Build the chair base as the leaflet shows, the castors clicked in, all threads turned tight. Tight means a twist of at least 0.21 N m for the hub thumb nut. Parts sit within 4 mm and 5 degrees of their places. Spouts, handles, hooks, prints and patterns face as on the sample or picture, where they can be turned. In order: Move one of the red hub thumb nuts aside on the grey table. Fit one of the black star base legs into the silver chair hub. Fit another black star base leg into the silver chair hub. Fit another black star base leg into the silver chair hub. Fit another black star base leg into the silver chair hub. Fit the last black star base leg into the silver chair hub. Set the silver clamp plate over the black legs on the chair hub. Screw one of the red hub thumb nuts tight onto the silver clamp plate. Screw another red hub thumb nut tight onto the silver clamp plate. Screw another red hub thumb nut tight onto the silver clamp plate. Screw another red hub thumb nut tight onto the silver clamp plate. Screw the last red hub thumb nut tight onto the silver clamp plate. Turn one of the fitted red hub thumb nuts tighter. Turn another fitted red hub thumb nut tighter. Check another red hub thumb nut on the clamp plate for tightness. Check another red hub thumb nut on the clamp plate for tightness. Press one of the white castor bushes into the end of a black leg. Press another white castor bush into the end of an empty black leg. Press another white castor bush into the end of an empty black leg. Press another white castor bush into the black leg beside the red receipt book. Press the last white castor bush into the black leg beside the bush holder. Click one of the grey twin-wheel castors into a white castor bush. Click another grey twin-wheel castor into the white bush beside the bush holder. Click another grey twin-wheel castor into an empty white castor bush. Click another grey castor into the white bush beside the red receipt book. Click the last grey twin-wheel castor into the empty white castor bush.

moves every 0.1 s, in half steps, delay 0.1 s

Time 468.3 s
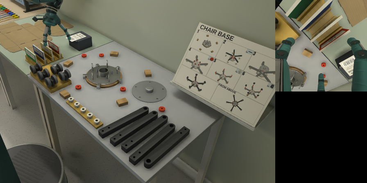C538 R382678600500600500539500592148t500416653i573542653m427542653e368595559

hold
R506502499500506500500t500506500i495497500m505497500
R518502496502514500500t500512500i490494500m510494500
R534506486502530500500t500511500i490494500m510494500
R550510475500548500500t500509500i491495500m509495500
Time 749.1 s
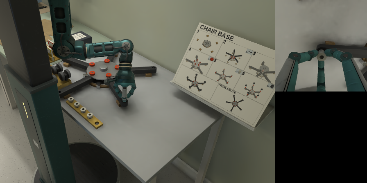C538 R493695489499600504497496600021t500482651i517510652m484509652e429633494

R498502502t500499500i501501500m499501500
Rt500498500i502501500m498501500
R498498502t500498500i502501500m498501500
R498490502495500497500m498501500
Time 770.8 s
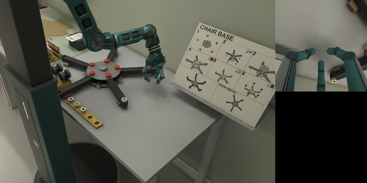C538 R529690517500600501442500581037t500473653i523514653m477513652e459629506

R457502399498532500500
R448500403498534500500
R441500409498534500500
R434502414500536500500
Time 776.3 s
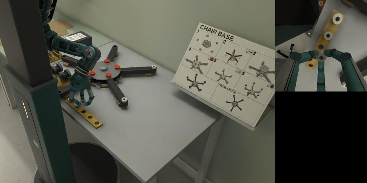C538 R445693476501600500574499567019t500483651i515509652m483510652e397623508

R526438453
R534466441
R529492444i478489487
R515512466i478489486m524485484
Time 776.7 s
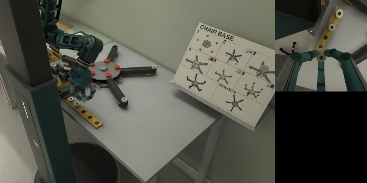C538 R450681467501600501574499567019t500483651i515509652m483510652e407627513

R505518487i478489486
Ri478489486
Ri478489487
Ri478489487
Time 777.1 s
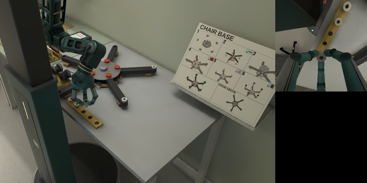C538 R452683463500600501574499567019t500483651i515509651m483510652e411628512

Ri478489487
R502506500i478489487
R500518500i478489487e500516500
R498528500i478490487e500532500
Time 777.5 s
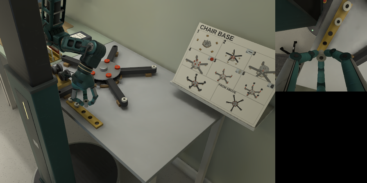C538 R452683463500600500574500567019t500483651i515509651m483510652e411628512

R498530500i478490487m524485484e500536500
R500520500i478490487m524485484e500524498
Ri478490487m524485484
Rt499516492i478490487m524485484
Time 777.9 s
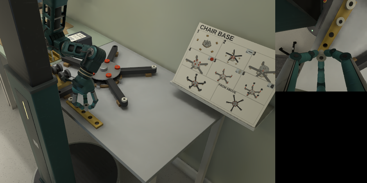C538 R452689463500600500574500567019t500483651i515509651m483510652e411634512

Rt499516492i478490487m524485484
Rt499516492i478490487m524485484
Rt499516492i478490487m524485484
R506500499500498500500t499516492i478490487m524485484
R517500494500490500500t499516492i478490487m524485484
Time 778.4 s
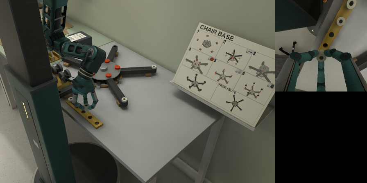C538 R452689463500600500574500567019t500483651i515509651m483510652e411634512

R531500491500480500500t499516492i478490487m524485484
R543500490500470500500t499516492i478490487m524485484
R554500492500464500500t499516492i478490487m524485484
R560498495500462500500t499516492i477490487m524485484
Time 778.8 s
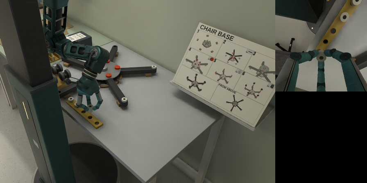C538 R458689461500600500565500576019t500483651i515509651m483510652e413636509

R564498500500462500500t499516492i477491487m524485484
R564498504500460498500t499516492i477491487m524485484
R566498510500460498500t499516492i477491487m524485484
R569498515500462500500t499516492i477491487m524485484
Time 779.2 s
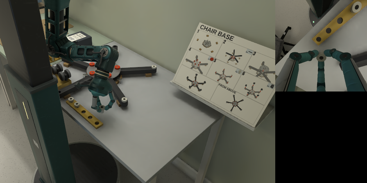C538 R471689461500600500540500592019t500483651i515509651m483510652e418638503

R568498522500462500500t499516492i477491487m524485484
R567498526502462498500t499516492i477491487m524484484
R567500532502462498500t499516492i477491487m524484483
R566500537500462500500t499516493i477491488m524484484
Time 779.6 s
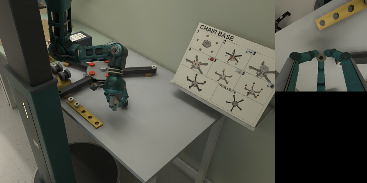C538 R486688465500600500513500599019t500483651i515509651m483510652e425639498

R565498543500460500500t499516492i478491487m524485484
R564498549502460498500t499516492i477491487m524485484
R562498556502462498500t499516492i477491487m524485484
R557498561500462500500t499516492i477491487m524485484
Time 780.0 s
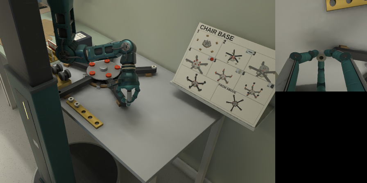C538 R500688474500600500483500599019t500483651i515509652m483510652e432640495

R556498565500462500500t499516492i477491487m524485484
R553498570502462500500t499516492i477491487m524485484
R548498575502462500500t499516492i477491487m524485484
R543498583502460500500t499516492i477491487m524484484
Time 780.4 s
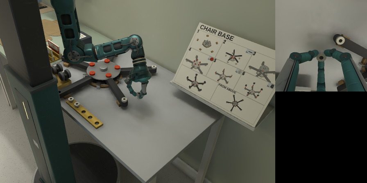C538 R512688488500600500457500590019t500483652i515509652m483510652e440640496

R540498587502460498500t499516492i477491487m524484484
R535498591502462498500t499516492i477491487m524484484
R529500594500462500500t499516492i477492487m524484484
R524498597500462500500t499516492i478492487m524484484
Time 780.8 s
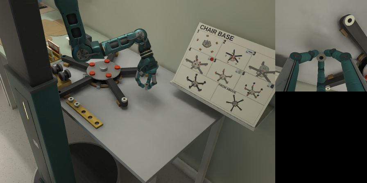C538 R521687506500600500432500574019t500483652i515509652m483510652e446639499

R518498600502462500500t499516492i478492487m524484484
R511498604502462500500t499516492i478492488m524484484
R506498607502460500500t499516492i478492488m524484484
R498498609502460500500t499516492i478492488m524484484
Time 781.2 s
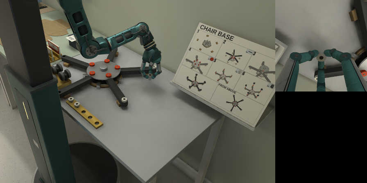C538 R525687528500600500414500552019t500483652i515509652m483510652e453637505

R490498609502462500500t499516492i478492488m524484484
R483498608500464500500t499516492i478492488m524484484
R477498608500464500500t499516492i478492488m524484484
R473498609502464500500t499516492i478492488m524484484
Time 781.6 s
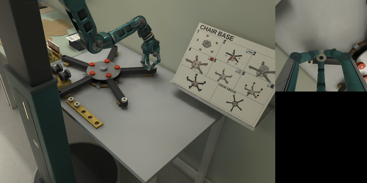C538 R523687551500600499403500526019t500483652i515509652m483510652e456635513

R466498604502464502500t499516492i478492488m524484484
R460498603502464502500t499516492i478492488m524484484
R453500601502466500500t499516492i478492488m524484484
R448500598502466500500t499516492i478492488m524484484
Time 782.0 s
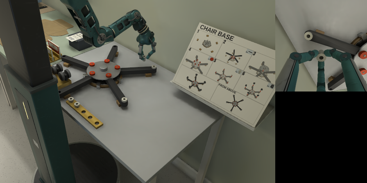C538 R516687574500600500400500499019t500483652i515509652m483510652e457632522

R443498595500466500500t499516492i478492488m524484483
R437498592500466500500t499516492i478492488m524484483
R432498589502468502500t499516492i478493488m524484483
R429498584502468502500t499516492i478493488m524484484
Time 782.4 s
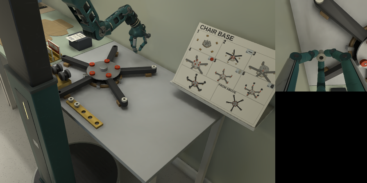C538 R504686594500600499404500474019t500483652i515509652m483510651e455629532

R426498580500468500500t499516492i478493488m524484484
R421498577500468500500t499516492i478493488m524484483
R418498574502470502500t499516492i478493488m524484483
R417500568502470502500t499516492i478493488m524484483
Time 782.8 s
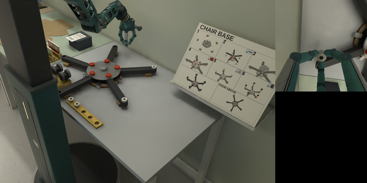C538 R488686612500600499413500452019t500483652i515509652m483510651e451624541

R422500556500474500500t499516492i478493488m524484483
R434498544500480500500t499516492i478493488m524484483
R455498529500486500500t499516492i478493488m524484483
R481498515t499516492i478493489m524484484
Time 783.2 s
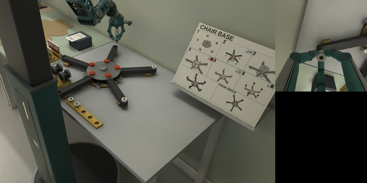C538 R472686624500600499423500436019t500483652i515509652m483510651e446620549

R497500503t499516492i478493489m524484484
R502500500502500502500t499516492i478493488m524484483
Rt499516492i478493488m524484483
Rt499516492i478493488m524484483
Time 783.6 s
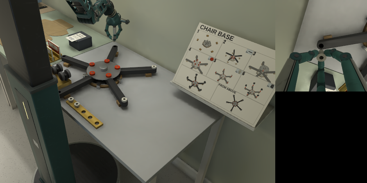C538 R469686626500600500425500433019t500483652i515509652m483510651e445619550

Rt499516492i478493488m524484483
Rt499516492i478493488m524484483
Rt499516492i478493488m524484483
R504504499498500502500t499515492i478493488m524484483
R509514496497500503500t499515492i478493488m524484483
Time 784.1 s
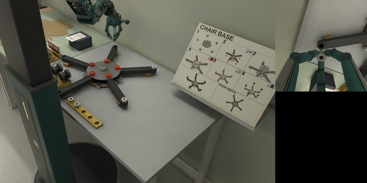C538 R469686626500600500425500433019t500483652i515509652m483510651e445619550

R512526497497500503500t499516492i478493488m524484483
R506536499t499516492i478493488m524484483
R500538500t499515492i478493488m524484483
R500528500t499515492i478493488m524484483
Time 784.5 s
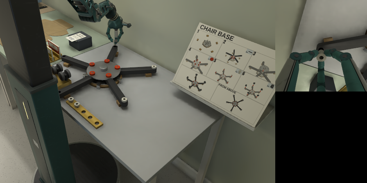C538 R471692625498600498425497434019t500483652i515509652m483510651e446617552

R500518500500500500500t499515492i478493488m524484483
R499514496t499515492i478493488m524484483
R499510496498500500500t499515493i478493489m524484484
R499510496t499515493i478494489m524484484
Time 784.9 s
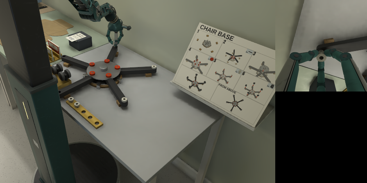C538 R471695626498600498425497434019t500483651i515509652m483510651e447615554

Rt499515493i478494489m524484484
Rt499515492i478494489m524484484
Rt499515492i478494489m524484484
Rt499509496i488496494m514491492
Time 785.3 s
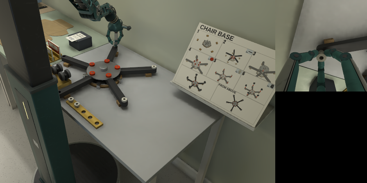C538 R471695626498600498425497434019t500483651i515509652m483510651e447615555

R497504497t500501500i499500500m502499500
R496502499t500499500i501500500m499500500
Rt500499500i501501500
R498502498t500499499i501501499m499501499
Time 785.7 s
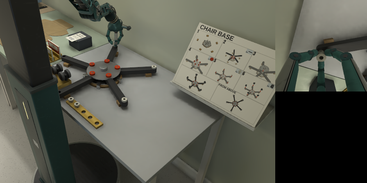C538 R470696626498600497425497434023t500481652i517510652m482510652e447615554

Rt500498500i502501500m498501500
R500494498502500500500t500497500i503502500m497502500
R500484500505500497500t500497499i502501500m498501500
R500478500505500495500m499500500
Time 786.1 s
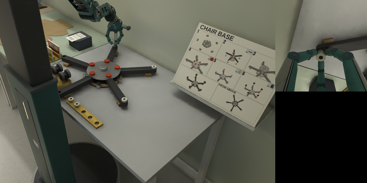C538 R470695625498600498425497434029t500478652i519511652m480512652e447616554

R500480498t500499500i502501500
R500484500t500499501m499500501
R500492500t500499501
Rt500499501
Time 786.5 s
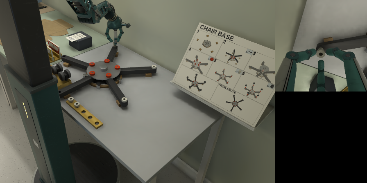C538 R470691626500600500425500434032t500476652i521512652m479512652e445619551

R500500500m499500500
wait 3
R498500500t500505500i497498500m504498500
R496500501
Rt500506500i497498500m504498500
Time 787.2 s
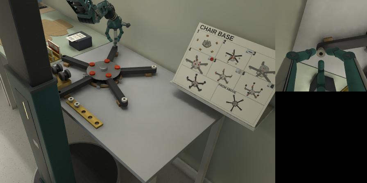C538 R470691626500600500425500434032t500476653i521512652m479512652e445619551

Rt500505500i496498500m504498500
Rt500505500m504498500
Rt500505500i496498500m504498500
Rt500505500i496498500m504498500
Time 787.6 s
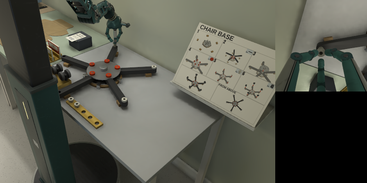C538 R470691626500600500425500434020t500483653i517510652m484509652e445619551

Rt500505500i496498500m504498500
Ri496498500m504498500
Ri496498500m504498500
R500508498i496498500m503498500
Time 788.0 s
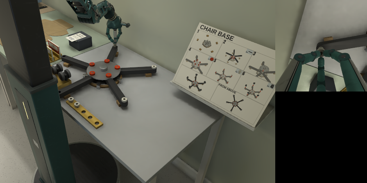C538 R470691626500600500425500434009t500489653i513507652m488507652e445619551

R499516496t500505498i494497497m506497497
R499524494498500500500t500511494i488493492m513493491
R498532492496500501500t500498501i500500501m500500501
R498538492t500497501i501501501m499501501
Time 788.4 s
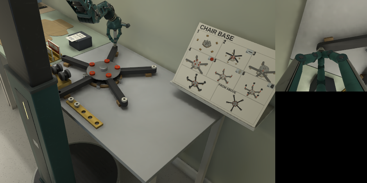C538 R470692626501600500425501433000t500494651i507504650m493504650e445618551

R498542490495500503500t500503498i494497497m506497497
R497548488t500511494i486492491m514492491
R497552486t500516491i480488485m521488485
R497550486t500516491i479488484m521488484
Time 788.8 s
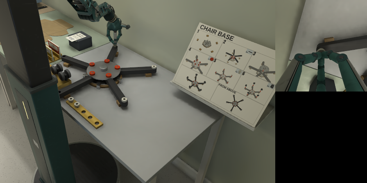C538 R470694626500600500425500433000t500494649i507504650m493504650e446615554

R496542484494502501500t500516491m521488484
Rt500514493i481489487m519489487
R496536484t500493503i503502503m497502503
Rt500498501i498499500m502499500
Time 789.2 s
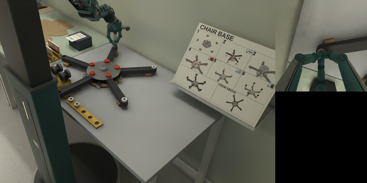C538 R470697626500600500425500434000t500495649i506504649m494503649e446614555

Rt500499501i497498499m503498499
Rt500502500i496498498
Ri495497498m505497498
hold
R497526488497500503500t500497501i500500499m500500499
R498516490498500500500t500488503i509505502m491505502
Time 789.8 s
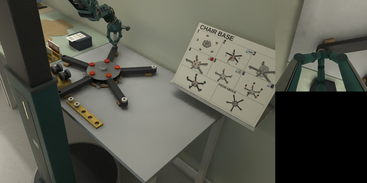C538 R470697626500600500425500434000t500493649i506504649m494504649e446614556

R497502495498500500500t500481503i516509503m484509503
R497492497500500500500t500480504i516509504m485509504
R500490498t500483503i514508503m487508503
Rt500495501i506504501m495503501
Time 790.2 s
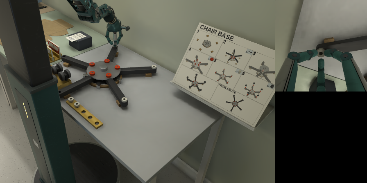C538 R469696626500600500425500434027t500477652i518511652m482511652e445617552

Rt500501500i501501500m499501500
hold
hold
hold
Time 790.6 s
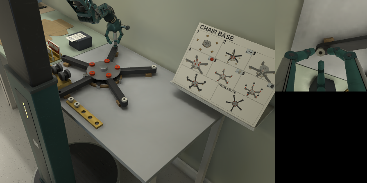C538 R469695625500600500425500434038t500473652i524514653m477513652e445618552

R500498500
R500490500e500490502
R500476500e500474502
R500468500e500464502
